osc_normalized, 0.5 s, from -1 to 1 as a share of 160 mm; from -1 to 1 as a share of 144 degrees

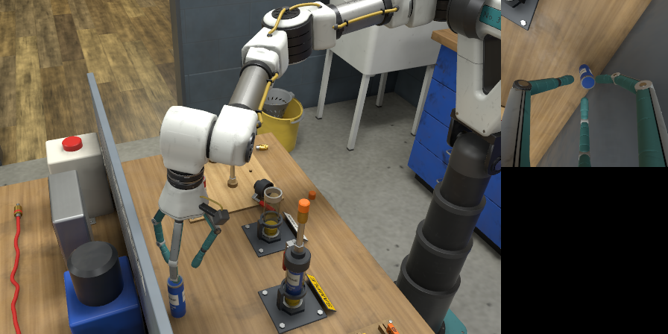R 722 17 127, 11 0 -99, 99 2 11, 43, tips 0 -28 200, 25 14 199, -24 14 200. Base. Camera 842 607 804, -32 -73 -60, -92 38 2

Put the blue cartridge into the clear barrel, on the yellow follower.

[0.009, 0.002, -0.007, -0.002, -0.001, -0.003, 0.50, 0.000, 0.000, 0.000, 0.000, 0.000, 0.000, 0.000, 0.000, 0.000, 0.000, 0.000, 0.000]
